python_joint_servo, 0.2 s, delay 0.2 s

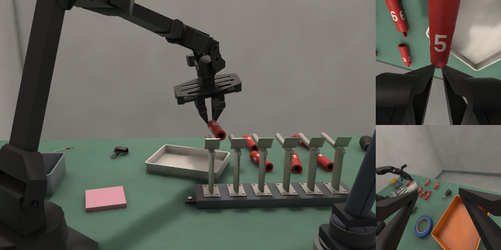R joints -65 -37 132 67 107 98, 266 -487 307, 67 66 -34, 57 -75 -32, 66. L joints 46 19 90 -13 50 59, 442 128 106, 38 -13 -92, -7 98 -17, 11. Camera -455 289 383, 95 -11 -30, -12 -99 0
right.servo_j([-1.143, -0.645, 2.306, 1.175, 1.863, 1.707])
right.gripper.move(0.066)
left.servo_j([0.801, 0.337, 1.571, -0.235, 0.875, 1.022])
left.gripper.move(0.011)

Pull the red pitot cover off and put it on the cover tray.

left.servo_j([0.724, 0.265, 1.783, -0.316, 0.750, 1.282])
left.gripper.move(0.007)
